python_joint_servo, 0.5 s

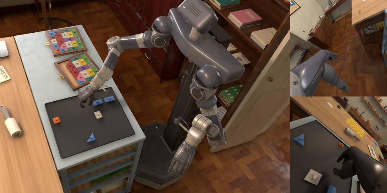R joints 37 60 -83 93 31 -75 53, 559 -122 77, 0 0 -100, 100 1 0, 11, tips 15 28 125, 15 65 126, 7 44 74, -10 40 66, -22 39 59. L joints 107 38 -61 132 39 -104 16, 310 420 170, 0 0 -100, -87 -50 0, 96, tips 15 12 123, 21 -106 124, 4 -106 125, -13 -107 122, -28 -104 102. Torso joints 617. Base. Camera 848 786 1296, -39 -52 -75, -88 46 14
right.servo_j([0.647, 1.047, -1.447, 1.621, 0.534, -1.300, 0.933])
right.gripper.move(0.011)
right.move_thumb(0.015, 0.028, 0.125)
right.move_index(0.015, 0.065, 0.126)
right.move_middle(0.007, 0.044, 0.074)
right.move_ring(-0.010, 0.040, 0.066)
right.move_little(-0.022, 0.039, 0.059)
left.servo_j([1.861, 0.658, -1.062, 2.309, 0.684, -1.815, 0.284])
left.gripper.move(0.096)
left.move_thumb(0.015, 0.012, 0.123)
left.move_index(0.021, -0.106, 0.124)
left.move_middle(0.004, -0.106, 0.125)
left.move_ring(-0.013, -0.107, 0.122)
left.move_little(-0.028, -0.104, 0.102)
torso.move(0.617)
base.move(0.000, 0.000, 0.000)

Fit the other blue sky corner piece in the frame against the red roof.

right.servo_j([0.519, 1.102, -1.428, 1.485, 0.735, -1.105, 0.607])
right.move_thumb(0.015, 0.027, 0.125)
left.servo_j([1.860, 0.660, -1.060, 2.310, 0.687, -1.817, 0.285])
